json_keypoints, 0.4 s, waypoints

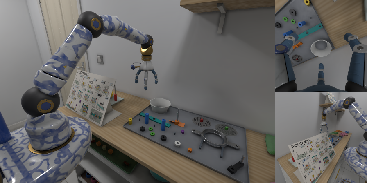R 597 -105 228, 3 0 -100, 86 51 3, 133, tips 0 -75 146, 65 37 147, -64 37 147. Base. Camera -90 -528 504, 75 54 -38, 58 -81 0
{"arm": {"points": [593.7, -105.6, 347.7, 531.6, -144.0, 225.7, 663.0, -66.4, 229.9], "thumb": [0.0, -74.5, 146.5], "index": [64.6, 37.3, 146.8], "middle": [-64.0, 36.9, 147.1]}, "base": [0.0, 0.0, 0.000]}

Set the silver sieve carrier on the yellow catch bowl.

{"arm": {"points": [593.0, -114.6, 347.4, 530.1, -152.0, 225.5, 663.1, -77.3, 229.5], "thumb": [0.0, -74.4, 146.5], "index": [64.6, 37.4, 146.8], "middle": [-64.1, 37.0, 147.1]}}
